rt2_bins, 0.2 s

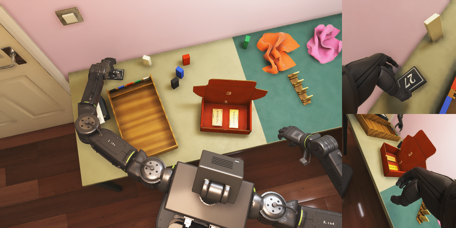R 371 -260 173, 0 0 -100, 50 87 0, 29, tips 12 19 104, 17 60 105, 3 60 105, -10 60 102, -23 62 92. L 531 595 61, 0 0 -100, -98 -21 0, 48, tips 12 2 103, 12 -80 104, 5 -37 62, -8 -34 56, -18 -33 50. Base. Camera -28 59 1448, 28 13 -95, 29 -96 -5

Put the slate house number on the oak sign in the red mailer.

0 128 128 128 128 128 128 165 128 128 128 128 128 128 128 128 128 128 128 128 128 128 128 129 132 111 128 128 128 104 128 128 128 128 128 128 128 128 128 128 128 128 128 128 128 128 128 128
